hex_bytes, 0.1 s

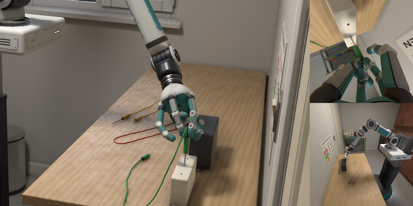R 110 490 1263, 23 59 -77, 18 -81 -56, 18, tips 0 29 100, 33 -11 146, 9 8 148, -8 8 148, -33 -11 146. Camera 658, 2 31 95, 100 -6 0

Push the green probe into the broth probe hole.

800800800800800800FFE8008008008008008007DB7F37ED81A7FC7F0800800800
